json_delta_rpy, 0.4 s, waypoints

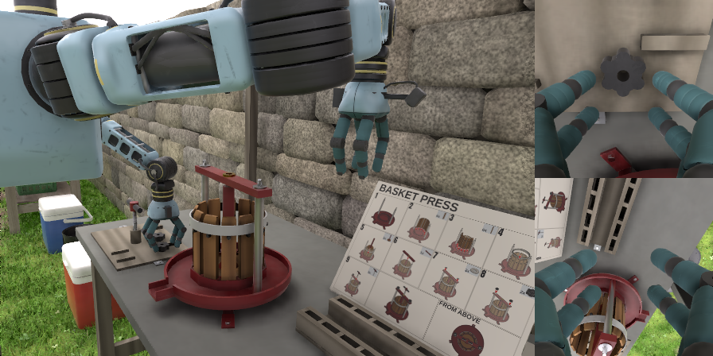R 464 -326 371, 0 0 -100, -94 -34 0, 44, tips 18 -30 131, 19 30 131, -19 30 131, -19 -29 131. L 361 299 39, 0 0 -100, 100 -2 0, 46, tips 19 31 131, 19 -31 131, -19 -31 131, -19 31 131. Base. Camera -33 -768 493, 56 80 -22, 82 -57 3

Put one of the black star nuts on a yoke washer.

{"right": {"position": {"x": -0.2, "y": -0.1, "z": 0.0}, "grip": 0.40, "thumb": {"thumb_x": 0.0, "thumb_y": 0.0, "thumb_z": -0.4}, "index": {"index_x": 0.0, "index_y": -0.1, "index_z": 0.1}, "middle": {"middle_x": 0.0, "middle_y": -0.2, "middle_z": 0.1}, "ring": {"ring_x": 0.0, "ring_y": 0.0, "ring_z": -0.3}}, "left": {"position": {"x": -0.1, "y": 0.1, "z": -14.5}, "rotation": {"roll": 0.0, "pitch": -0.2, "yaw": 0.0}, "grip": 0.19, "thumb": {"thumb_x": 0.0, "thumb_y": -13.2, "thumb_z": 0.0}, "index": {"index_x": 0.0, "index_y": 12.0, "index_z": 0.0}, "middle": {"middle_x": 0.0, "middle_y": 12.0, "middle_z": 0.0}, "ring": {"ring_x": 0.0, "ring_y": -12.0, "ring_z": 0.0}}}
